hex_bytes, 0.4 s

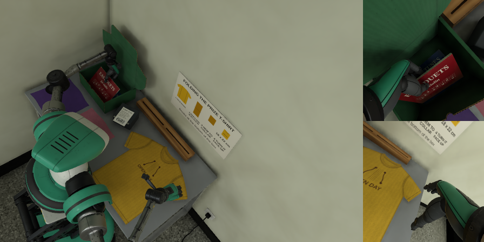R 197 1370 466, 0 100 0, 81 0 59, 96, tips 15 -12 123, 21 106 124, 4 106 125, -13 107 122, -28 104 102. L -184 1440 1189, -47 79 -41, -64 -62 -45, 4, tips 15 -36 124, 21 -56 126, 4 -55 124, -13 -54 122, -28 -53 109. Base. Camera 1534, 16 82 54, 98 -19 0

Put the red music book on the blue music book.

8008008008008008000008008008008008008008008008008008008008008008008057C480A8307EA793CD880588B8058007798027FF7888067FF7607FF7FB73D804800800800
